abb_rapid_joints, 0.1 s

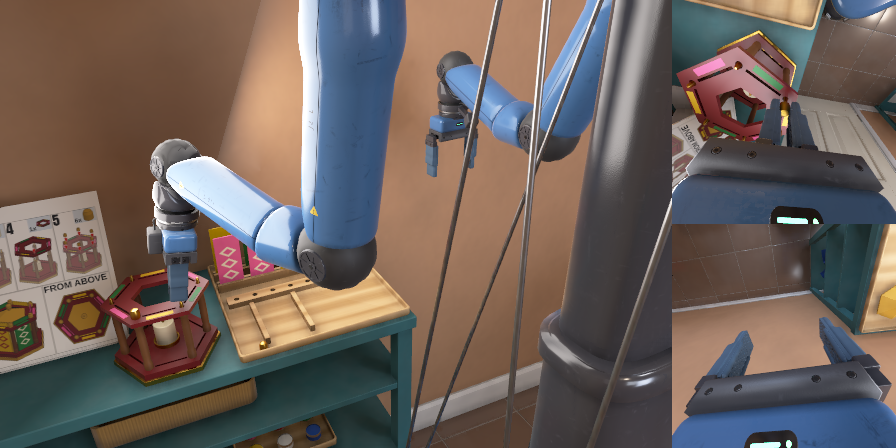R joints 6 20 87 0 -107 -6, 553 -263 1004, 0 0 -100, 0 100 0, 94. L joints 25 0 106 -9 -101 60, 399 404 965, 1 17 -99, -100 5 0, 14. Torso joints 832. Base. Camera -410 458 1450, 82 -36 -44, -42 -91 -5
T_ROB_R: MoveAbsJ [5.8,20.4,86.9,0.0,-107.3,-5.8], vmax, fine, tool0;
T_ROB_R: g_MoveTo 94.0;
T_ROB_L: MoveAbsJ [25.3,-0.2,106.2,-8.9,-101.3,59.7], vmax, fine, tool0;
T_ROB_L: g_MoveTo 14.3;
Set_torso [831.7];
Set_base [0.0,0.0,0.0];

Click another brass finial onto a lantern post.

T_ROB_L: MoveAbsJ [25.3,-0.6,104.7,-8.9,-99.4,60.0], vmax, fine, tool0;
T_ROB_L: g_MoveTo 0.0;
Set_base [0.1,0.1,0.0];
